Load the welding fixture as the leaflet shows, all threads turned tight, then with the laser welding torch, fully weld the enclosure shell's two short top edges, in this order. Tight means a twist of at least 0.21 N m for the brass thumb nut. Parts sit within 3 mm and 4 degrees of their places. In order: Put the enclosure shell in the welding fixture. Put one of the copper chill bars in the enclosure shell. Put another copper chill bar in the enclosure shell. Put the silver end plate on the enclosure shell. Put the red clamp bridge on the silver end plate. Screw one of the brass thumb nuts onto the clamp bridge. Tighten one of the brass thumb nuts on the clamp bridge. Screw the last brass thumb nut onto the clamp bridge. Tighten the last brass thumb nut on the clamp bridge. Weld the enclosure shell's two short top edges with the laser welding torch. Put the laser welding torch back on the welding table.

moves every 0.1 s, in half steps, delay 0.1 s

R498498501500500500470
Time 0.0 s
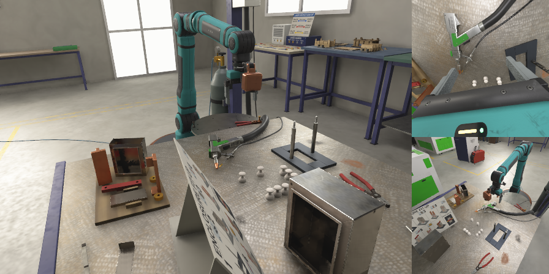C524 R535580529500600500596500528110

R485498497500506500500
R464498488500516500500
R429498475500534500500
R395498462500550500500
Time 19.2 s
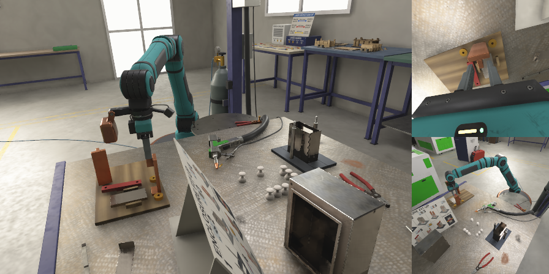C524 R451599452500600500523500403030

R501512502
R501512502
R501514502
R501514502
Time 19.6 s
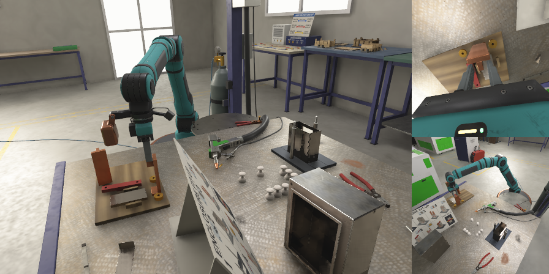C524 R451601452500600500523500403030

R501514502
R501512502
R501512502
R501512502
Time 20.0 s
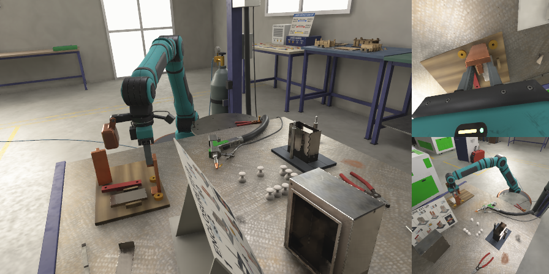C524 R451604452500600500523500403030

R500512503
R500514503
hold
R503506503
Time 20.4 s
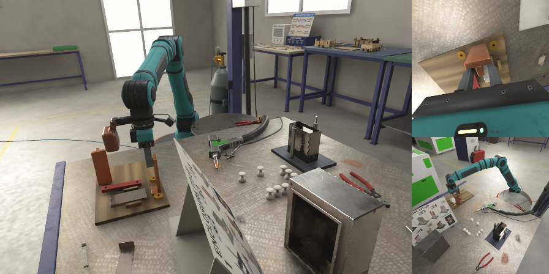C524 R450607452500600500523500403030

hold
R503498503501498502470
hold
hold
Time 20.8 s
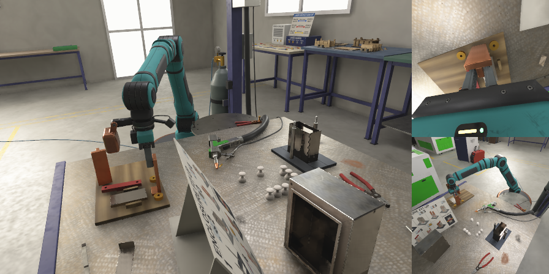C524 R451607452500600500524500403012

R501498502500500500500
hold
hold
hold
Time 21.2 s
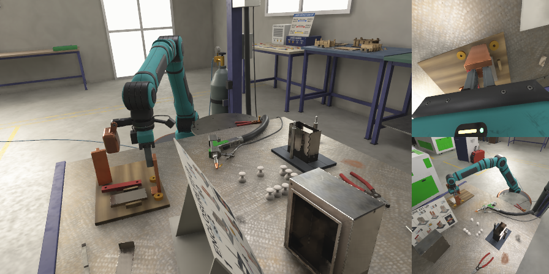C524 R451607452500600500524500403012

R501494502
R503476503
R507450505500498500500
R523416512500492500500
